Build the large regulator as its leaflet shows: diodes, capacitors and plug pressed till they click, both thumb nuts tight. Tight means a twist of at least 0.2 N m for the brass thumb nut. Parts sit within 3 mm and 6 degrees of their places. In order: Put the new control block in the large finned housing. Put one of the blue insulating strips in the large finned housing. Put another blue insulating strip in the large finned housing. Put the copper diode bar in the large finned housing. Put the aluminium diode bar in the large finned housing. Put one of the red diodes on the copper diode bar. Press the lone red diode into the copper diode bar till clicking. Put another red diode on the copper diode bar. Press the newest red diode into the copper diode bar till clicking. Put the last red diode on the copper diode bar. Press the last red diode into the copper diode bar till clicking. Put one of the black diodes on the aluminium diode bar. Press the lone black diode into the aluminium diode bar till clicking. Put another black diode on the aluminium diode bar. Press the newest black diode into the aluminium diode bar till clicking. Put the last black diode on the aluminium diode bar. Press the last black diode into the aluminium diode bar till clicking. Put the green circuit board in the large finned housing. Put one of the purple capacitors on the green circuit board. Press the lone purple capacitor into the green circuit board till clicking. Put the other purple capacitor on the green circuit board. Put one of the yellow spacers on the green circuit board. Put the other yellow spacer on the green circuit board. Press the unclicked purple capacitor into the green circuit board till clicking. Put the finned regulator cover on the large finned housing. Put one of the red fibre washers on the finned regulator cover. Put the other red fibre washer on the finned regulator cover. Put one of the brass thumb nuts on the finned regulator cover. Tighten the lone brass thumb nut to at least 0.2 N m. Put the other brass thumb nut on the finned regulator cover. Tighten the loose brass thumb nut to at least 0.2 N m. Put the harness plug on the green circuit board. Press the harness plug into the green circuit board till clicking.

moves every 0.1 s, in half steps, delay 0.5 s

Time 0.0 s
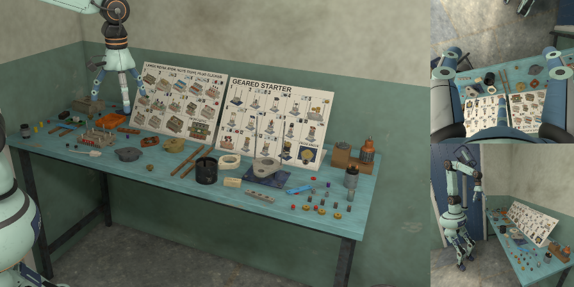C526 R434605538501600500464500593142t500418647i571541647m429541647e357523504

hold
R500506500
R499520498e500520500
R497536499e500540500
R497546499e500550500
R498548501e503546501
R503548501e503542501
R503540501e500540500
R500538500e500540500
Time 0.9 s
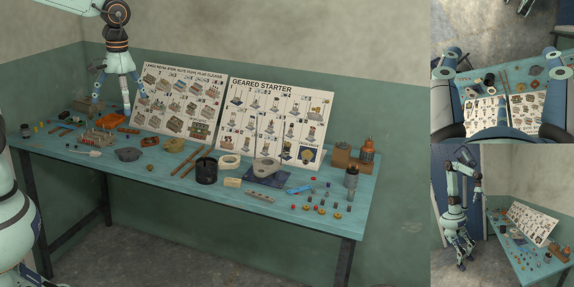C526 R434607538500600500464500593142t500418647i571541647m429541647e358524504

R500538500e500540500
R500536500e500538500
R500528500e497538499
R500514500e497526499
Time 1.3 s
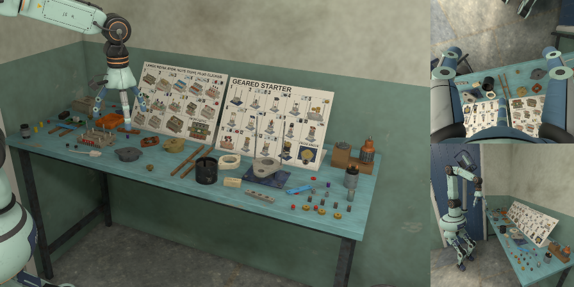C526 R434619538500600500464500593142t500418647i571541647m429541647e358534504

hold
hold
hold
hold
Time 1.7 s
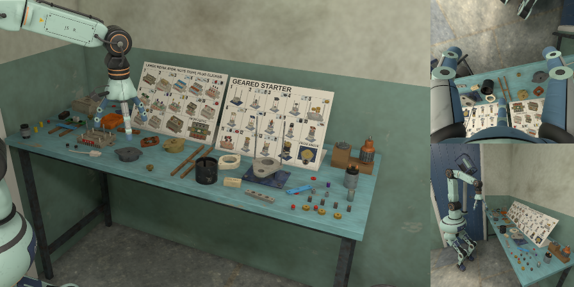C526 R434626538500600500464500593142t500418647i571541647m429541647e358542504

hold
B503499505
B507497515
B513496527
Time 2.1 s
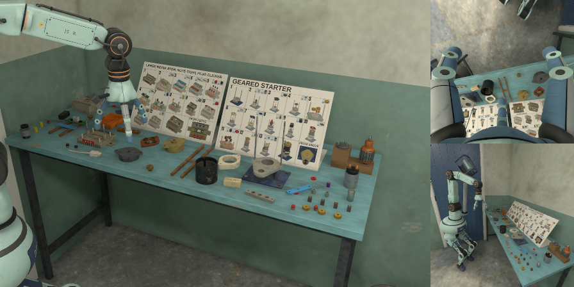C526 R434628538501600500464500593142t500418647i571541647m429541647e357546503

B519494538
B525492549
B529491558
B532491565
R501500502 B535490571
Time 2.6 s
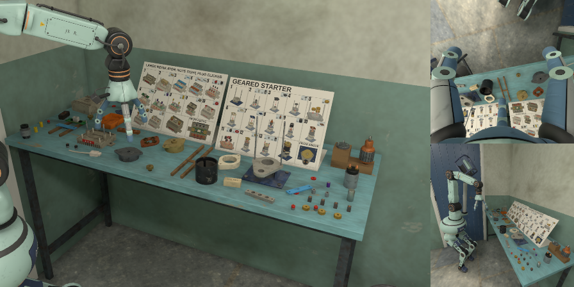C526 R435628540501600500462500592142t500418647i571541647m429541647e359546503

B537490574
B539489577
B539489579
B538490576
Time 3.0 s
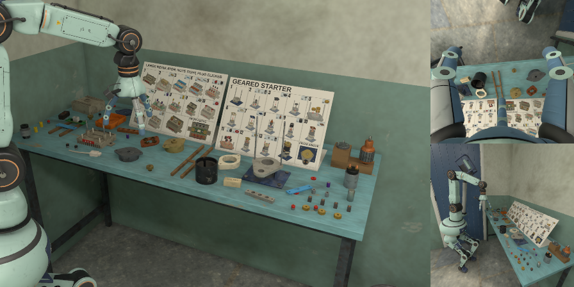C526 R439628550501600500451500587142t500418647i571541647m429541647e369546505

B536490572
B533490566
B529491560
B526493552
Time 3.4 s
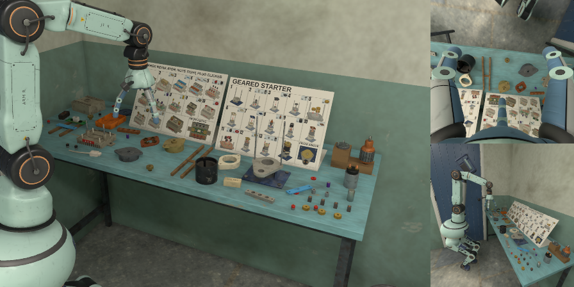C526 R443628569501600500434500575142t500418647i571541647m429541647e385546510

B521494543
B516495532
B510496520
B504498509
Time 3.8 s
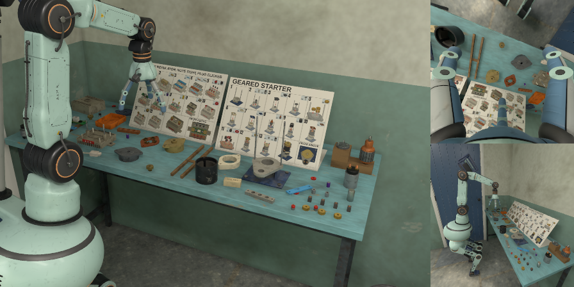C526 R442628592500600500417500556142t500418647i571541647m429541647e399546519

hold
hold
hold
hold
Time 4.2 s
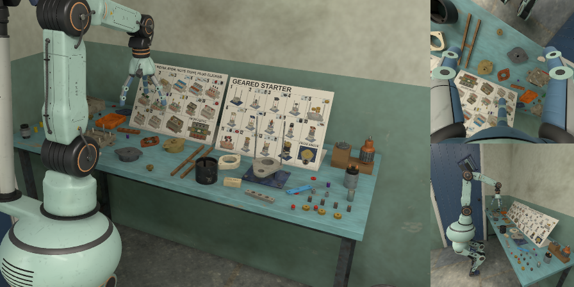C526 R440628604500600500410500544142t500418647i571541647m429541647e406546526

R502486499
R505476497t500505500i495497500m505497500
R518488491500502500500t500512500i490494500m510494500
R534506483500504500500i490494500m510494500
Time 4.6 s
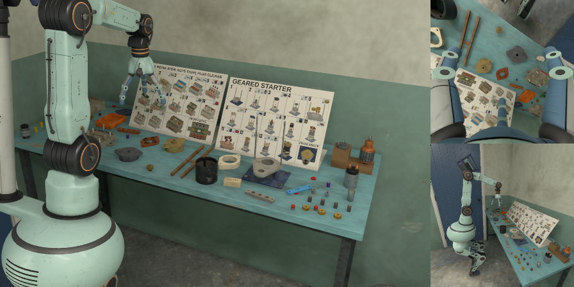C526 R439628604500600501410500543142t500418647i571541647m429541647e407546526

R547524477500506500500t500509499i491495499m509495499
R553534471500506500500t500506500i491495500m509495500
R554538470500506500500t500506500i490495500m510495500
R555536472499508498500t500506500i490494500m510494500
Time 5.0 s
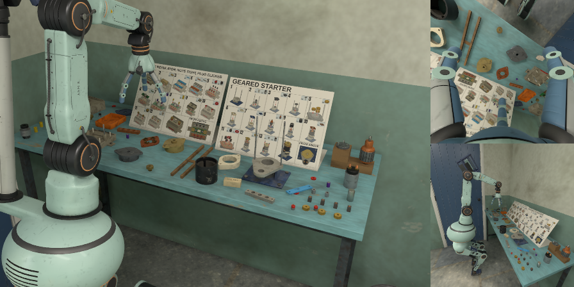C526 R439625604500600501410500543142t500419647i570540647m430540647e407546526

R555536472499508498500t500507500i490494500m510494500
R557538470499506498500t500507500i490494500m510494500
R556538469499506498500t500508500i490494500m510494500
R556538469499506498500t500508500i490494500m510494500
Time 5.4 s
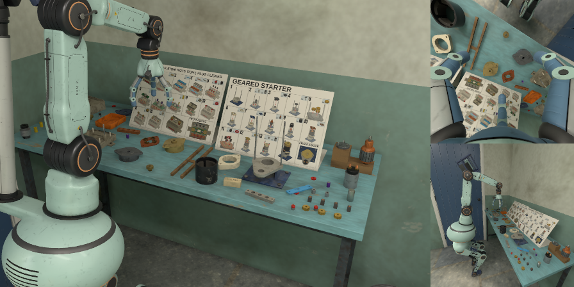C526 R449629599500600501411499546117t500433647i557533647m443533647e406546527

R555538472500506500500t500509500i490494500m510494500
R555538472500508500500t500509500i490494500m510494500
R554536470499508498500t500511500i495497500m505497500
R556538469501506497500t500512500i496498500m504498500
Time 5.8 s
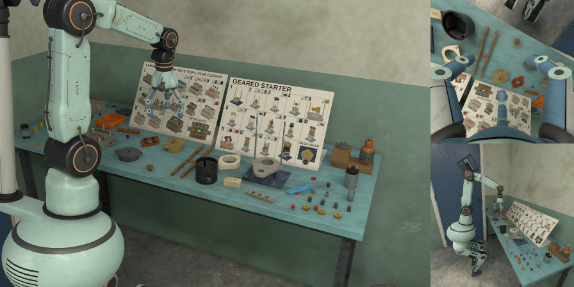C526 R461638593500600501414499551093t500441647i545526647m455526647e408546531

R555536472501506497500t500512500
R557538470499506498500t500505499i490494497m510494497
R555536472499506498500t500504500i499500500m501500500
R554538470499508498500
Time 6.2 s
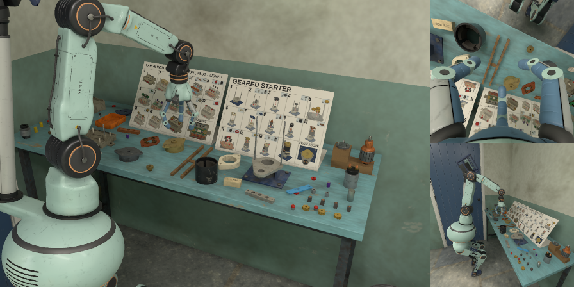C526 R473646587499600500417499555068t500451647i533519647m467519647e414548536

R554538470499508498500
R554538470500506500500
R555536472500506500500i501500500m499500500
R554536470499506498500
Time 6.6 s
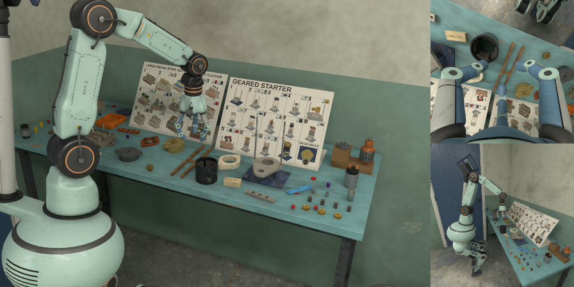C526 R486654581500600501419499559052t500464647i528516646m472516646e422550540

R554538470499506498500
R555538472499508498500
R554538473499508498500
R548538474500506500500
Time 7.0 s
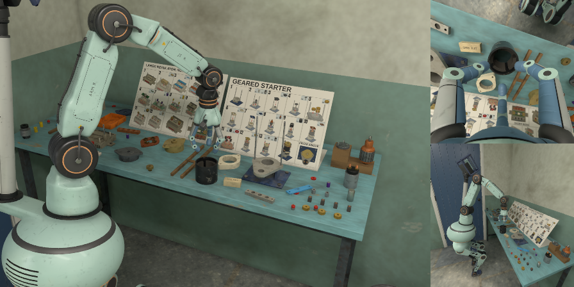C526 R496661575500600500422500563051t500466647i529517647m471517647e432554543

R531538482
R516534492501502497500
R505520497
R500506500
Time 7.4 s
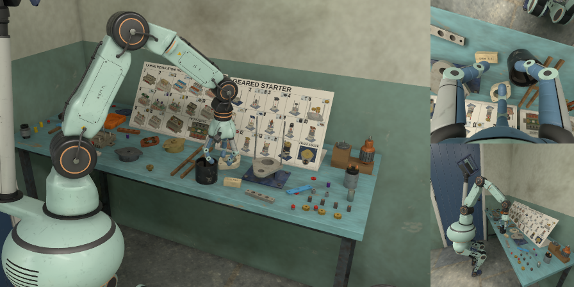C526 R510670568499600500426500567052t500466647i529517647m471517647e443559545

hold
hold
R500512500
R501524502
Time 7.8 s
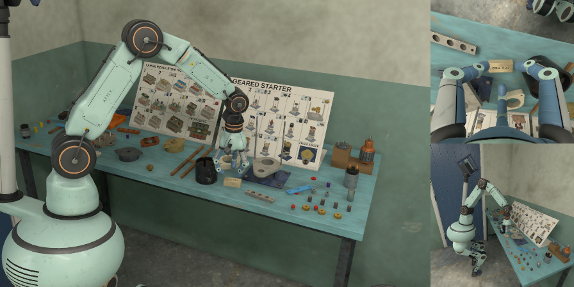C526 R517678565499600500428500569052t500466647i529517647m471517647e451564546

R501530502
R503530501
R503528501500498500500
R501528502
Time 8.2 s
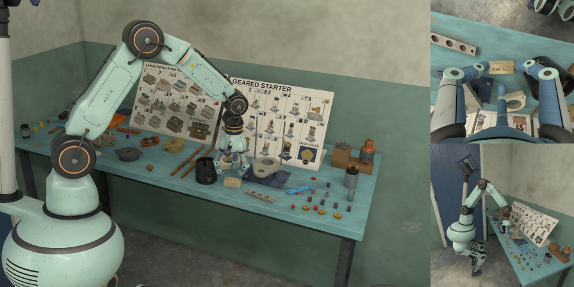C526 R518679565500600500428500569052t500466647i529517647m471517647e451565546

R501518502
hold
hold
Rt500505500i495497500m505497500
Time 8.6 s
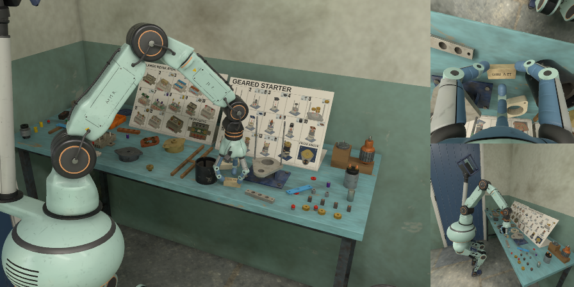C526 R518685565500600500428500569052t500466647i529517647m471517647e454567547

hold
Rt500505500
Rt500505500i495497500m505497500
Rt500504499i495497499m505497499
Rt500508497i490495496m510494496
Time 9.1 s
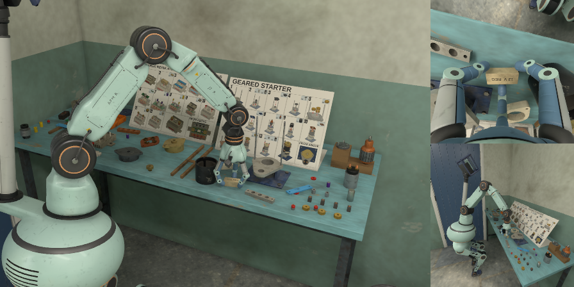C526 R518689565500600500427500569052t500466647i529517647m471517647e456569548

Rt500511496i487493494m514492494
Rt500508497i490495496m512493495
hold
Rt500503499i495501499m510494496
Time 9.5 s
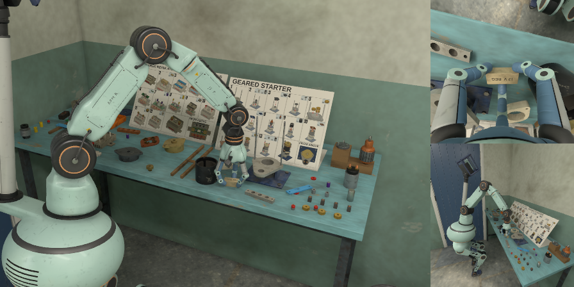C526 R518689565500600500427500569040t500472647i524514647m476514647e456569548

Rt500502500i496503500m508494497
R500496500t500501500i498504500m506495497
R500478504t500501500i498505501m505495498
R500456512t500500499i499505501m504496498
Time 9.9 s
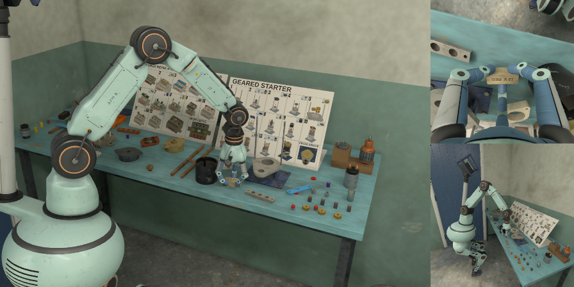C526 R518689565500600500427500569029t500478645i518508644m478513646e456569548

R499436536500504500500t500499500i500504500
R496424560500508500500i501501500m504498499
R480428572500510500500m505498499
R458442572500508500500t500502500i497499499m507497498
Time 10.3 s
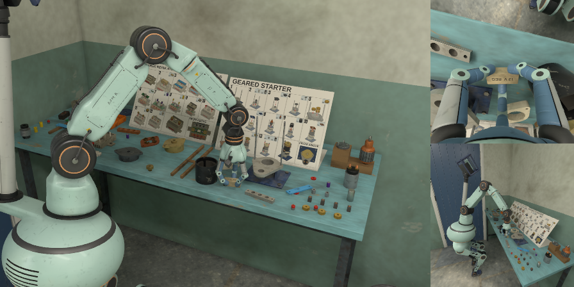C526 R518689565500600500427500569030t500477646i519509645m477513647e456569548

R432462568500506500500t500503499m507496497
R407478562500504500500i495500499
R395490558500504500500i497501500m506496498
R389494557t500501500
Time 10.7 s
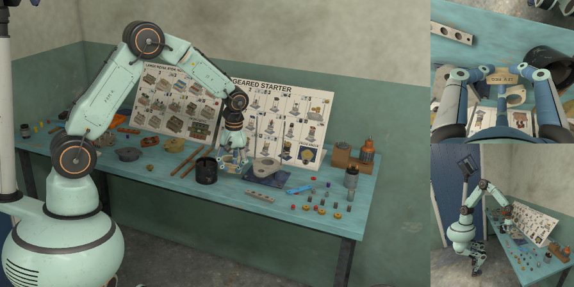C526 R518676572500600500430500571033t500476645i519511645m476513647e450565548

R389494557501502502500m505496498
R389494557501504502500i498501499m505497498
R391494556t500500501i499502500m504497499
R391494556501502502500m503498499
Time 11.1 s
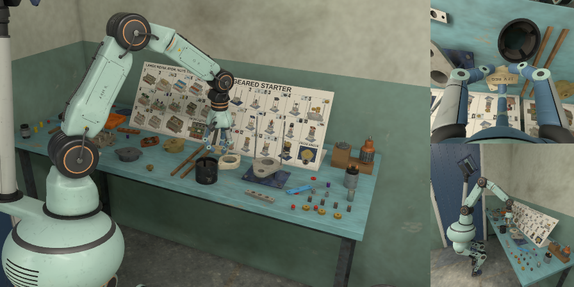C526 R507667585501600500433501574032t500477646i520509645m477513647e439560550

R391494556501502502500t500499500i500503500
R390494559501504502500m503498499
R389494560i501503500
R391496556500502504500m502499499
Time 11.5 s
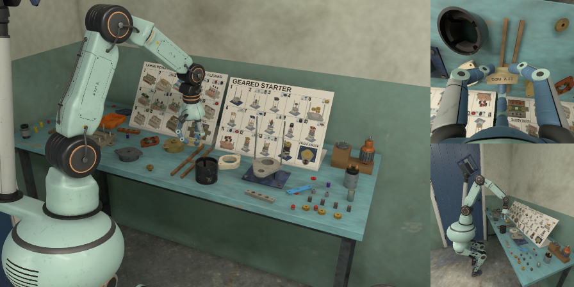C526 R479666599502600500435501576032t500477646i519510646m477513647e427555550

R389496557500504504500i499501500m503498499
R392494557t500502499i496499499m505497498
R390494559501502502500t500503499i495498499m506497498
R387496558501502502500
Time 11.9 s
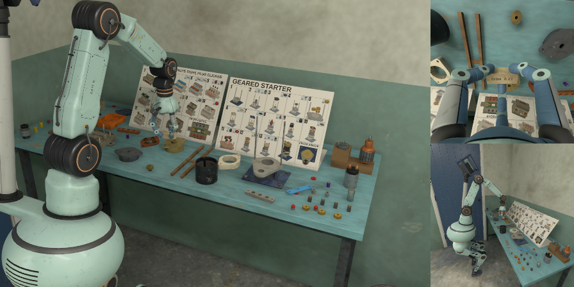C526 R455664611502600500437501578033t500476646i520511646m476513647e419553549

R389496557501502502500m507497498
R392496557501504502500i497499499m506497498
R389496560i498500499
R392496557499502503500t500501500i499501500m504498499
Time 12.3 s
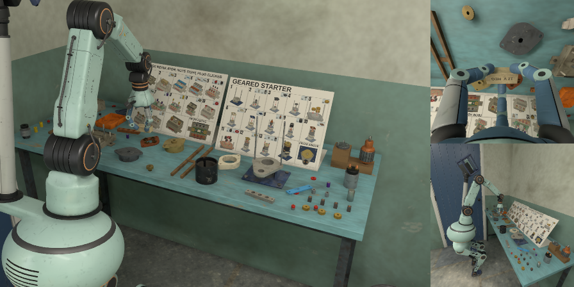C526 R434663621501600500439501579035t500476646i521512646m476513647e414553553

R394496556499504503500
R400502552t501500500
R430518535i499501500m503498499
R464532518t500499500
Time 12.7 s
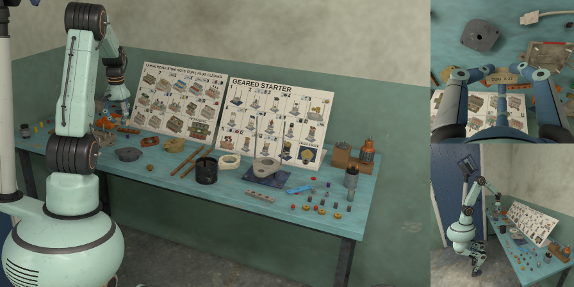C526 R407662635501600500441501580032t500477646i520510646m477513647e409556560

R488524508i500501500m502499499
hold
hold
Rt500501500i498500499m504498499
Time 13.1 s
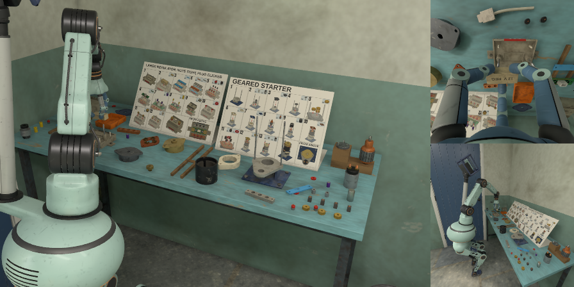C526 R386661645501600499442501582033t500476646i521511646m476513647e401562571

R501504502t500502499i496499498m505497498
R500520500
R499540498503502501500t500502499
R499552498t500503499m506497498
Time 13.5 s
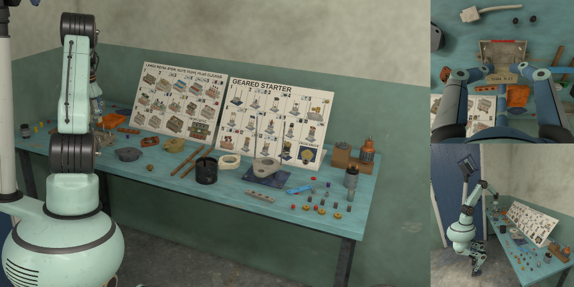C526 R379666649500600499442501582034t500475646i521511646m476513647e398565574

R499552498500500500500t500504499i495499499m507496498
R500532500m508496498
R500512500
Rt500502500i497499499m507496498
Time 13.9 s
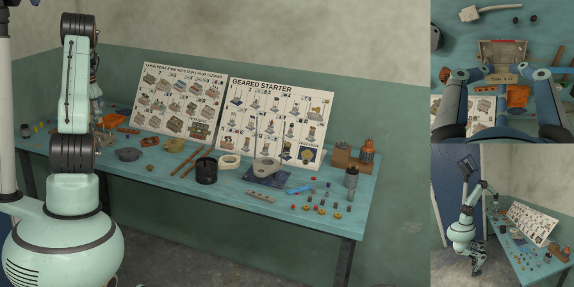C526 R379667649500600500442500582033t500476646i520510645m477513647e398566575

Rt500501500i498500499m505497498
Rt500499500i499501500m504498499
R500504500502502499500i499502500m503498499
R500508500503506498500i500502500
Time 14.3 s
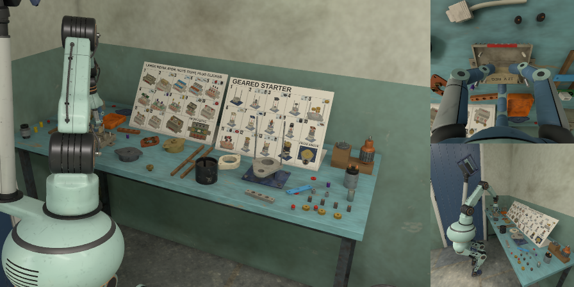C526 R378677649500600500443500582032t500477646i520510645m477513647e398568578

R501516502494504499500m502499499
R501520502485502498500
R501518502487500499500i498501500m503498499
R500512500t500501500i497500500m505497499
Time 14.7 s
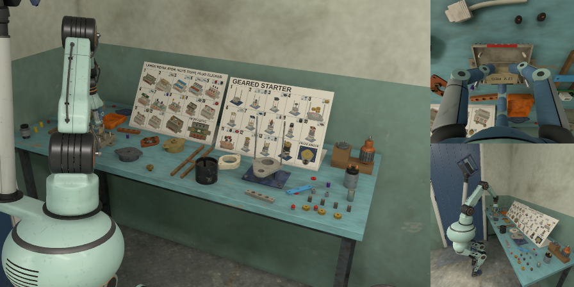C526 R378677649500600500443500582032t500477646i520510646m477513647e398569578

R501506502t500502500i497500499m505497498
R499502506
R497500507t500501500i499501500
R497500507m504498499
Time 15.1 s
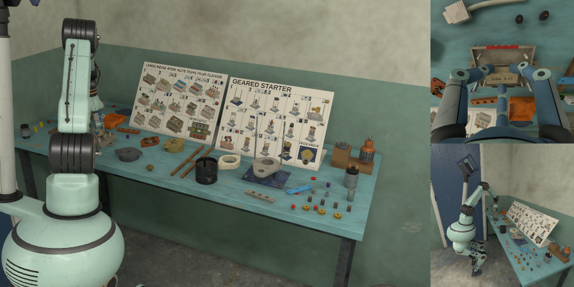C526 R379680649501600496445504584034t500476646i521511646m476513647e397571581

R499502503507500500500t500499500i500502500m503498499
R500504500513500501500m502499499
R500504496515500502500
R501506494515500502500i500503501
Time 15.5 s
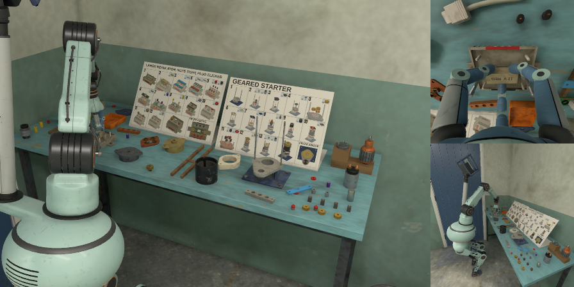C526 R379682650501600494445506583033t500477646i520510645m476513647e396573583

R501504494510500501500t500501499i498503500m503499499
Rt500503499i497502500m504498499
Ri496501499
Ri496499499m505496498
